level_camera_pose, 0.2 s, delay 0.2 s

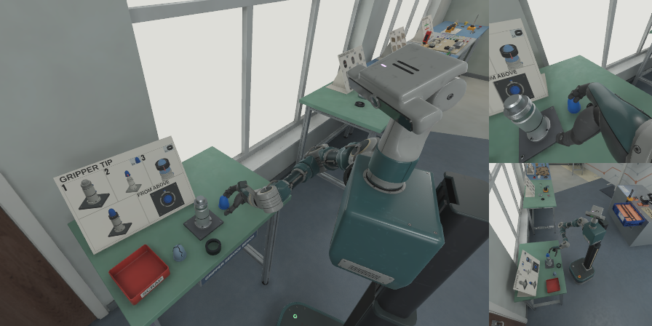R -57 753 681, -69 72 -2, -4 0 100, 76, tips 15 1 125, 23 92 126, 6 92 125, -10 41 65, -22 39 60. Base. Camera 844, 1 63 78, 100 -1 0
R486688420431572498496500600076t500500500i500500500m500500500r500500500l500500500 B500500500

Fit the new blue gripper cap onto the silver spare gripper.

R489691437431572501501499600076t501500500r500499501
